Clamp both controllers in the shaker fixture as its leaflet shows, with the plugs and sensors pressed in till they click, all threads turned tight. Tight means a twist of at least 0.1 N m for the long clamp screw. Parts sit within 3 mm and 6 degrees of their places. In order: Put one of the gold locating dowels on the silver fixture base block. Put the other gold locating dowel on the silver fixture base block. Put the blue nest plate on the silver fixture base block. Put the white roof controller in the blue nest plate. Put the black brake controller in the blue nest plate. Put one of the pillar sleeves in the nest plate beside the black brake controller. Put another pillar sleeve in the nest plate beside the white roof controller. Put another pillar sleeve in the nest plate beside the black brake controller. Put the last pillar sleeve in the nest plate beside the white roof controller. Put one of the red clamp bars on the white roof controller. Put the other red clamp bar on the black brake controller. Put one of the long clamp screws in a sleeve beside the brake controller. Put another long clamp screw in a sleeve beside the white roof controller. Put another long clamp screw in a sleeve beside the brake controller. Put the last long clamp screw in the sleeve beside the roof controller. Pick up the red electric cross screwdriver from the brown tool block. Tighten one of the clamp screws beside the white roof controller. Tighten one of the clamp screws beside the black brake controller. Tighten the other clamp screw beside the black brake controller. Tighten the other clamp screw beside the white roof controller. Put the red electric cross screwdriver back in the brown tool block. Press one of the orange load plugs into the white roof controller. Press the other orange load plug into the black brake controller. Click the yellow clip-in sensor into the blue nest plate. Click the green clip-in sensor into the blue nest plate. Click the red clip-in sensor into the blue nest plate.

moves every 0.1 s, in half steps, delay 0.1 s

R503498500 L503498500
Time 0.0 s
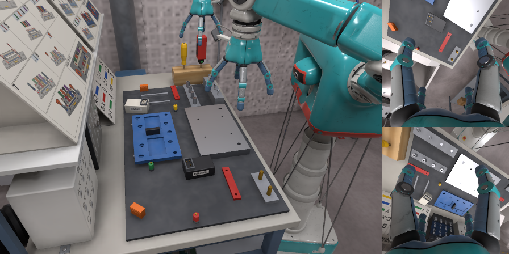C537 R505579495500600500490500400126t500427623i572500623m500572623r428500623e556539545 L523578391500600500509500600126t500573623i573500623m500427623r427500623e576537344

B502500505
B509500518
R499496498 B517501537
R496498495 L498500497 B523502553
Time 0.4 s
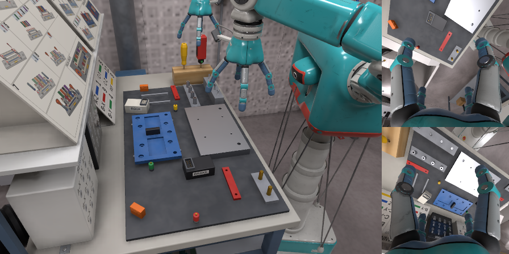C537 R502579492499600500493499400126t500427623i572500623m500572623r428500623e553539544 L524578389500600499506501600126t500573623i573500623m500427623r427500623e577537343

L498500494 B527503560
R500498497 B528505557
L503496500 B527507547
B524509530
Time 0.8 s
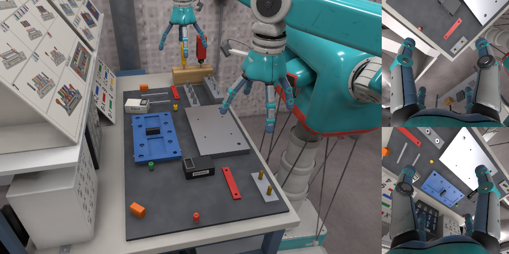C537 R489579469500600500513500401126t500427623i572500623m500572623r428500623e528539529 L530578372500600500487500599126t500573623i573500623m500427623r427500623e593537337

L498498501 B517511513
R501498504 L498496504 B509512496
L505494506
hold
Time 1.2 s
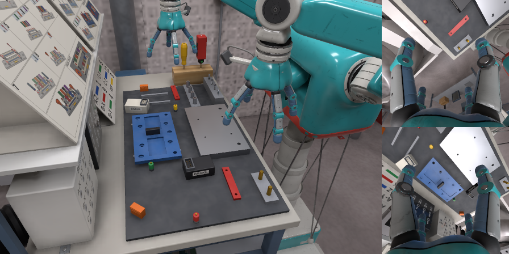C537 R481579458500600500521500402126t500427623i572500623m500572623r428500623e515539520 L530578364500600500478500598126t500573623i573500623m500427623r427500623e597537336

hold
hold
hold
hold
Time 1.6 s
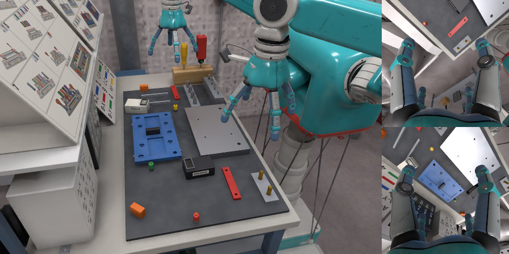C537 R481579459500600500520500402126t500427623i572500623m500572623r428500623e516539522 L530578365500600500479500598126t500573623i573500623m500427623r427500623e594537336

hold
hold
hold
R508506521500494500500t500502500i499500500m500499500r501500500 L509518506500502500500t500498500i498500500m500502500r502500500 B500500500
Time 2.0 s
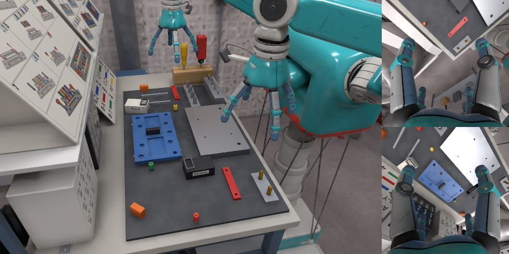C537 R482579459500600500520500402126t500427623i572500623m500572623r428500623e516539522 L530578365500600500479500598126t500573623i573500623m500427623r427500623e594537336

R516516545500486500500t500510500i490500500m500490500r510500500 L519542509500506500500t500490500i490500500m500510500r510500500
R522524568500480500500t500512500i488500500m500488500r512500500 L525562511500508500500t500488500i488500500m500512500r512500500
R526530583500476500500t500511500i489500500m500489500r511500500 L529574513500510500500t500489500i489500500m500511500r511500500
R528532589500474500500i498500500m500498500r502500500 L532582514498512501500t500492500i489500500m500511500r511500500
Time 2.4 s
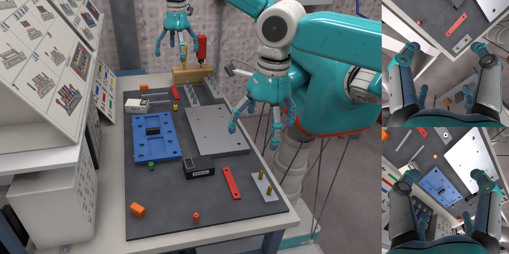C537 R484583468500600500529500404115t500436624i564500624m500564624r436500624e515539533 L533587367500600500483500599115t500564623i564500624m500436624r436500624e597540333

R528534589500474500500t500507502i486500502m500486502r514500502 L533584515498512501500t500494500i489500500m500511500r511500500
R529534588500472500500t500496500i498500500m500498500r502500500 L533586515500510500500t500495500i489500500m500511500r511500500
R529534588502472499500t500499499i498500499m500498499r502500499 L532584514501510502500t500495500i489500500m500511500r511500500e511516492
R528534589502474499500t500500498 L532584514501512502500t500494500i489500500m500511500r511500500
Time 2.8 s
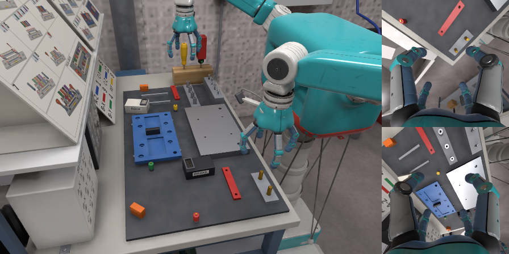C537 R491592490499600499550500414100t500441624i555500625m500555625r445500625e516542556 L541608371500600499493501600091t500554624i550500623m500450623r450500623e600546330

R528532589502474499500t500511500i486500500m500486500r514500500 L532582514500512500500t500492500i489500500m500511500r511500500
R528532589500474500500t500527498i461500494m500461494r539500494 L532580514500510500500t500492500i488500500m500512500r512500500
R526534587499474498500t500499500i502500500m500502500r498500500 L529576513500510500500t500491500i488500500m500512500r512500500
R527534584500474497500i514500499m500514499r486500499 L523560511500508500500t500491500i487500500m500513500r513500500
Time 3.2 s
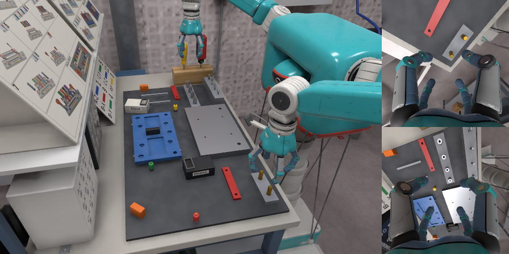C537 R496600510499600499567500426064t500457623i535500623m500535623r465500623e523546575 L548627374500600500502500600070t500546624i537500624m500463624r463500624e600550329

R526530580502476499500 L518540507498506501500t500489500i487500500m500513500r513500500
R522524563500482500500 L511520505t500488500i487500500m500513500r513500500
R515516544500486500500 Lt500487499i494500499m500506499r506500499
R508506524 Lt500487499i493500499m500507499r507500499
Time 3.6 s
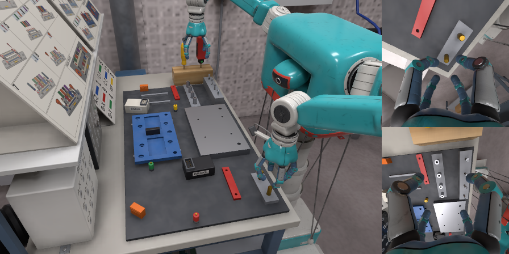C537 R501606524500600499577500436098t500444623i555500623m500555623r445500623e533551590 L551635375499600499505501600046t500534624i525500624m500475624r475500624e597553328

Lt500487500
Lt500493497i485500494m500515494r515500494
Lt500498500i498500500m500502500r502500500
Lt500494498i493500497m500507497r507500497
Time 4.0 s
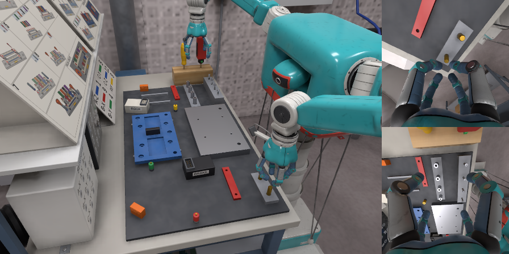C537 R502607527500600500579500439100t500443623i557500623m500557623r443500623e535552592 L551635375499600499505501600020t500519622i514500621m500486621r486500621e597553328

Lt500483492i481500488m500519488r519500488
L502496499t500500501i500500501m500500501r500500501
R503496500 Lt500504503i509500504m500491504r491500504
hold
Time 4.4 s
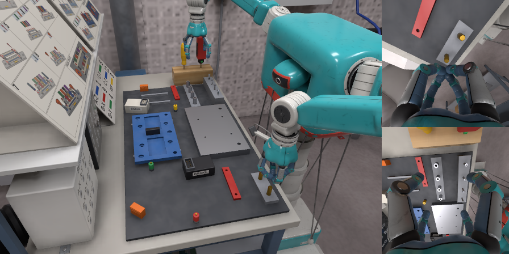C537 R502607527500600500579500439100t500443623i557500623m500557623r443500623e535551592 L551635375499600499505501600008t500512620i508500619m500491619r492500619e598553328

hold
hold
L502514503500502500500i501500501m500499501r499500501
L505532504498502501500
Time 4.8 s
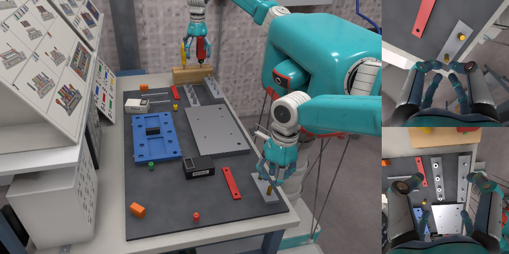C537 R502607527500600500579500439100t500443623i557500623m500557623r443500623e535551592 L551635375499600499506501600022t500517623i517500623m500483623r483500623e598553328

R500498500 L505540504498502501500e477508502
L504538502498502501500
L501532502
L501526502
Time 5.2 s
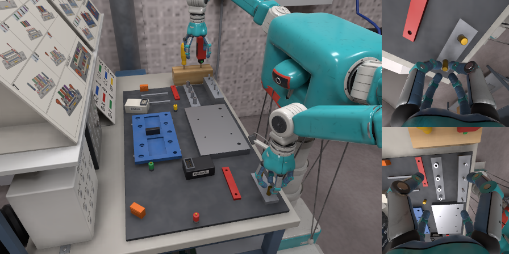C537 R502607527500600500579500439100t500443623i557500623m500557623r443500623e535551592 L552644376499600498507502600022t500517623i518500623m500482623r482500623e593555328

L502514499
L502504499
hold
hold
L502496499
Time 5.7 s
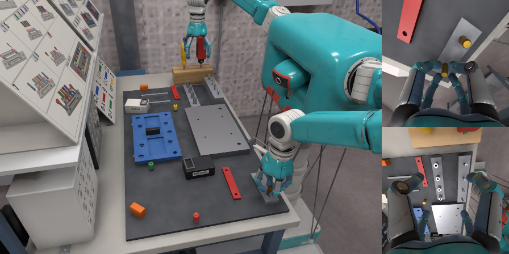C537 R502607527500600500579500439100t500443623i557500623m500557623r443500623e535551592 L552647376499600498507502600022t500517623i518500623m500482623r482500623e591556328

hold
L502498499
L502498499
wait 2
Lt500495500i495500500m500505500r505500500
hold
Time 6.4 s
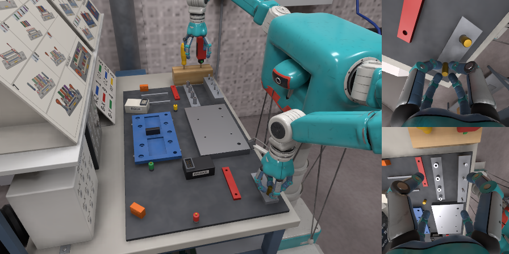C537 R502607527500600500579500439100t500443623i557500623m500557623r443500623e535551592 L552647376499600498507502600022t500517623i518500623m500482623r482500623e592556328

Lt500495500i494500500m500506500r506500500
Lt500495500i494500500m500506500r506500500
Lt500486492i480500488m500520488r520500488
Lt500475482i466500471m500534471r534500471
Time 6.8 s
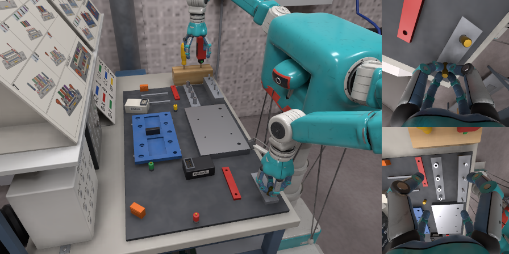C537 R502607527500600500579500439100t500443623i557500623m500557623r443500623e535551592 L552647376499600498507502600011t500512623i512500624m500488624r488500624e592556328

L502494499t500473478i464500465m500536465r536500465
L502472499t500477482i468500472m500532472r532500472
L501446504t500479484i469500474m500531473r531500474
L498430521m500532473
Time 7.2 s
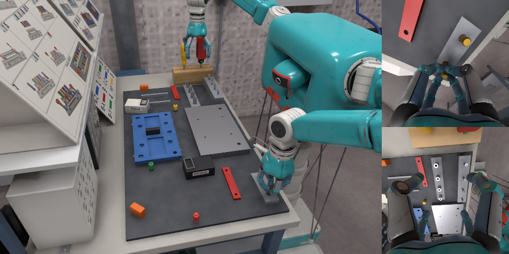C537 R502607527500600500579500439100t500443623i557500623m500557623r443500623e535551592 L552645375499600498507502600005t500508622i509500622m500490622r491500622e593556328

L492430543t500478483i468500472m500533471r532500472
L482460570e436472527
L476492592e394480545
L473506602e380486560
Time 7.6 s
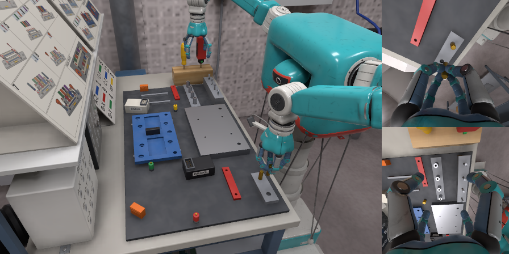C537 R502607527500600500579500439100t500443623i557500623m500557623r443500623e535551592 L550632384498600498507502600005t500508621i509500622m500490622r491500622e588550331

L474506603e386492568
L477506601e398498574
L477506601e407502580
L476506597e420504583
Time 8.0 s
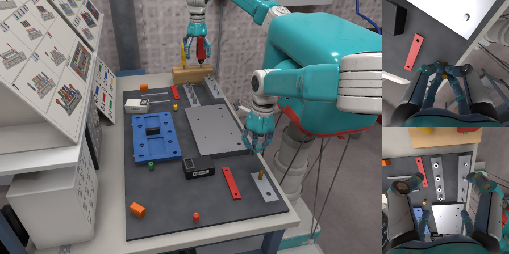C537 R502607527500600500579500439100t500443623i557500623m500557623r443500623e535551592 L544634407499600498507502600005t500508621i509500622m500490622r491500622e563548346

L479506590e433506581
L485510568e452512563
L490512544e469512540
L495508521
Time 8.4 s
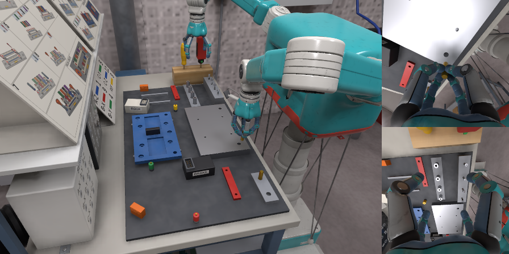C537 R501607527500600500579500439100t500443623i557500623m500557623r443500623e535551592 L539636424499600497507503600005t500508621i509500622m500490622r491500622e548549363

hold
hold
hold
hold
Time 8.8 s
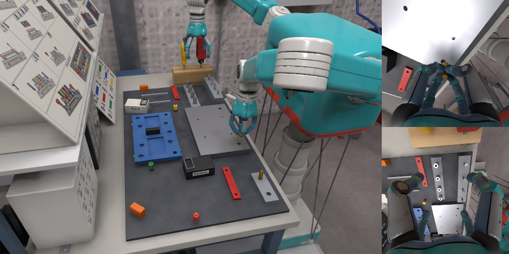C537 R502607527500600500579500439100t500443623i557500623m500557623r443500623e535551592 L538638428499600498507502600005t500508621i509500622m500490622r491500622e546550366

L502498499501500502500t500478484i468499472m500534470r532499472
L503502498500500507500
L502506496499498513500
L504506495499498516500
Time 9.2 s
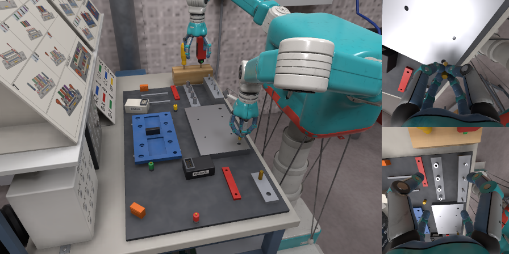C537 R502607527500600500579500439100t500443623i557500623m500557623r443500623e535551592 L538638428496600498507502600005t500508622i509500622m500490622r491500622e546550366

L504506495499500516500
L504506495501500514500
L503506498501500512500t500479484i468499473m500533470r532499473
L502506499
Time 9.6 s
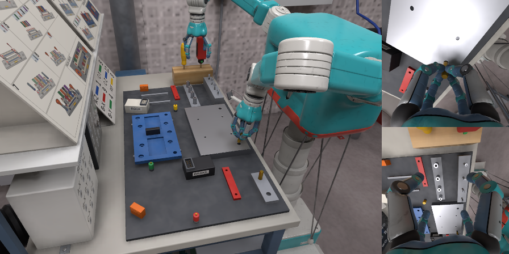C537 R502607527500600500579500439100t500443623i557500623m500557623r443500623e535551592 L538640427484599498506503600005t500509622i509500622m500490622r491500622e546550366

L502508499
L504504499
L506500498499500498500t500478484i468499472r532499472
L503500500496500491500
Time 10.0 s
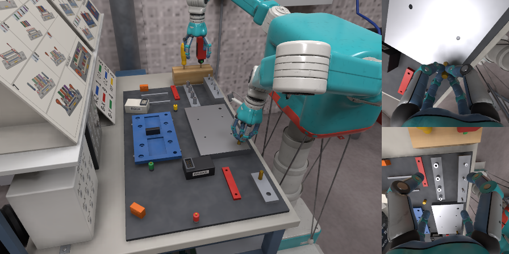C537 R502607527500600500579500439100t500443623i557500623m500557623r443500623e535551592 L539642427483599498506503600005t500509622i509500622m500490622r491500622e546552366

L497500502493500483500
L494500505492500479500e490500517
L494498505495500479500e492500516
L495498504495500484500i468499472r532499472
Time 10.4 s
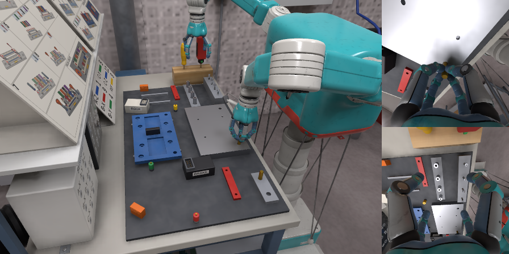C537 R501607527500600500579500439100t500443623i557500623m500557623r443500623e535551592 L538643427496600493507507600005t500509622i509500622m500490622r491500622e544552368

L498498501497500490500i468499472r532499472
L500500500i468499473r532499473
L500502500i468499472r532499472
L501504502i468499473r532499473
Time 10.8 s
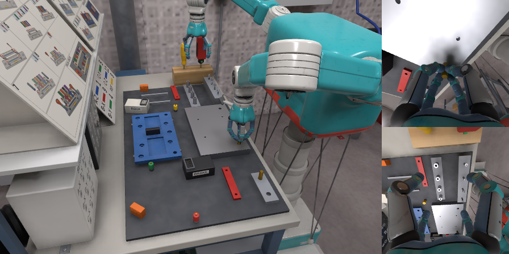C537 R502607527500600500579500439100t500443623i557500623m500557623r443500623e535551592 L537643427502600492507508599005t500509622i509500622m500490622r491500622e543553370

L501502502t500479484i468499473r532499473
L500502500i468499473r532499473
L500502500i468498473r532498473
L501502502i468498472r532498472
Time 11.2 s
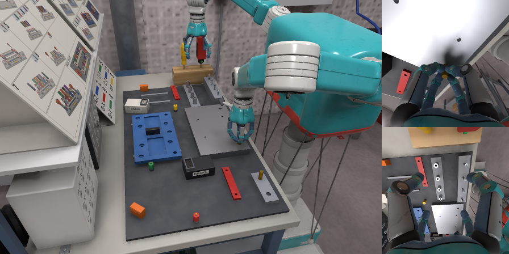C537 R502607527500600500579500439100t500443623i557500623m500557623r443500623e535551592 L537644427502600492507508599005t500509622i509500622m500490622r491500622e543553370

L501502502t500478484i468498472m500534469r532498472
L501502502i468498472r532498472
L501502502i468498472r532498472
L503502500i468498472m500534470r532498472
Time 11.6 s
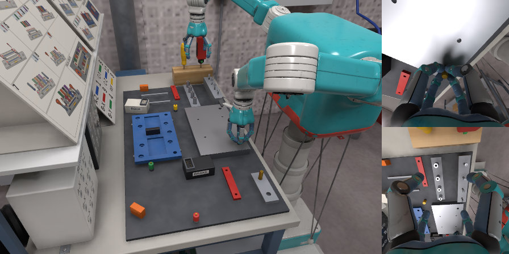C537 R502607527500600500579500439100t500443623i557500623m500557623r443500623e535551592 L537645427502600492507508599005t500509622i509500622m500490622r491500622e543554370

L503502500i468498472r532498472
L501502502i468498472r532498472
Li468498473m500533470r532498473
Li468498473r532498473
